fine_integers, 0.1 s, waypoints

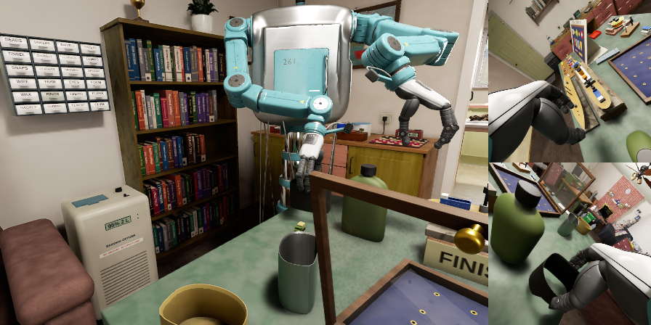R 452 0 105, 1 0 -100, 88 -47 1, 67, tips 15 7 125, 21 89 126, 4 88 125. L 544 229 238, 0 -1 -100, -51 -86 1, 45, tips 15 -17 125, 22 -77 125, 4 -77 125. Base. Camera 1166 -112 350, -96 -10 -25, -10 99 -3
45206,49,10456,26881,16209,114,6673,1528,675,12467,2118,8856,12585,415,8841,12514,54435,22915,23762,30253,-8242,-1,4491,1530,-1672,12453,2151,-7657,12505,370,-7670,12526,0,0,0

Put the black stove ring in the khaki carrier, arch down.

45853,-6404,16575,27118,15476,892,5156,1524,2637,12262,2059,7872,12566,412,7764,12400,54407,22858,23752,30331,-8187,-110,4520,1601,-1657,12451,2145,-7690,12597,377,-7562,12523,19,34,-7
